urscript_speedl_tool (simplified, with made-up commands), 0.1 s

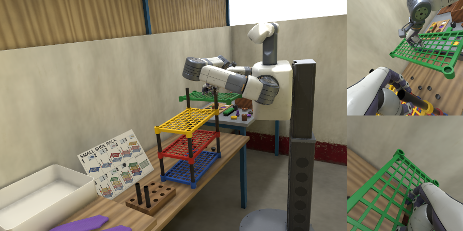R 212 496 1960, 0 100 0, -82 0 58, 32, tips 16 14 124, 16 76 125, 6 45 62, -10 43 56, -22 42 51. L 226 391 1661, 2 100 5, 43 4 -90, 16, tips 13 -29 124, 24 -59 125, 6 -60 125, -10 -43 56, -22 -42 51. Base. Camera 848, -3 30 95, 100 10 0

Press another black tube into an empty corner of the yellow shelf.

right: speedl(in_tool([0.000, 0.000, 0.000, 0.00, 0.00, 0.00]), a=5)
right: rq_move(209)
right: set_thumb([0.000, 0.000, 0.000])
right: set_index([0.000, 0.000, 0.000])
right: set_middle([0.000, 0.000, 0.000])
right: set_ring([0.000, 0.000, 0.000])
right: set_little([0.000, 0.000, 0.000])
left: speedl(in_tool([-0.004, 0.026, 0.156, 0.37, -0.09, 0.01]), a=5)
left: rq_move(196)
left: set_thumb([0.000, 0.000, 0.000])
left: set_index([0.000, -0.012, 0.001])
left: set_middle([0.000, -0.012, 0.002])
left: set_ring([0.000, 0.000, 0.000])
left: set_little([0.000, 0.000, 0.000])
set_base([0.000, 0.000, 0.00])
